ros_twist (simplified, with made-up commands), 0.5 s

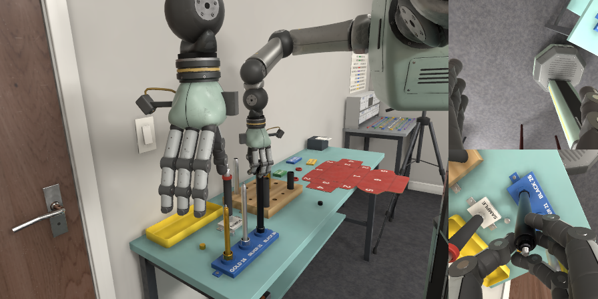R 444 -83 207, -1 -1 -100, -67 74 0, 12, tips 0 -12 143, 23 11 146, 0 17 146, -23 -9 138. L 407 420 367, 0 0 -100, 0 -100 0, 126, tips 0 76 145, 23 -74 147, 0 -74 147, -23 -74 147. Base. Camera 241 794 524, 32 -91 -26, -95 -32 -4

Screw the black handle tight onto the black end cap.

right_twist: {linear: {x: 0.003, y: -0.007, z: -0.001}, angular: {x: -0.01, y: -0.01, z: -0.89}}
right_gripper: {position: 0.000}
right_thumb: {thumb_x: 0.000, thumb_y: 0.000, thumb_z: 0.000}
right_index: {index_x: 0.000, index_y: 0.000, index_z: 0.000}
right_middle: {middle_x: 0.000, middle_y: 0.000, middle_z: 0.000}
right_ring: {ring_x: 0.000, ring_y: 0.000, ring_z: 0.000}
left_twist: {linear: {x: 0.000, y: 0.000, z: 0.000}, angular: {x: 0.00, y: 0.00, z: 0.00}}
left_gripper: {position: 0.126}
left_thumb: {thumb_x: 0.000, thumb_y: 0.000, thumb_z: 0.000}
left_index: {index_x: 0.000, index_y: 0.000, index_z: 0.000}
left_middle: {middle_x: 0.000, middle_y: 0.000, middle_z: 0.000}
left_ring: {ring_x: 0.000, ring_y: 0.000, ring_z: 0.000}
cmd_vel: {linear: {x: 0.000, y: 0.000}, angular: {z: 0.000}}
